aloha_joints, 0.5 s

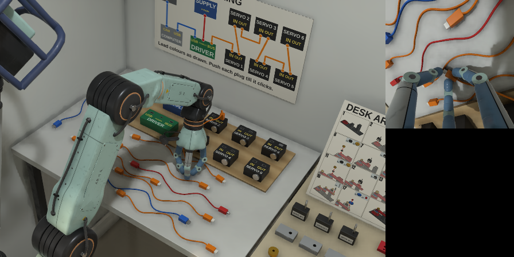R joints 5 12 97 -7 71 -27, 424 -66 21, -25 -11 -96, 87 42 -27, 19, tips 0 -24 146, 15 5 147, -12 3 145. Torso joints 56. Base. Camera -564 -673 1152, 66 40 -64, 56 -83 5
[0.083, 0.213, 1.688, -0.118, 1.246, -0.478, 0.13, 0.000, -0.024, 0.146, 0.015, 0.005, 0.147, -0.012, 0.003, 0.145, 0.056, 0.000, 0.000, 0.000]

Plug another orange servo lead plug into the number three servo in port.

[0.084, 0.215, 1.690, -0.120, 1.243, -0.476, 0.14, 0.000, -0.020, 0.146, 0.015, 0.007, 0.147, -0.014, 0.006, 0.146, 0.056, 0.000, 0.000, 0.000]
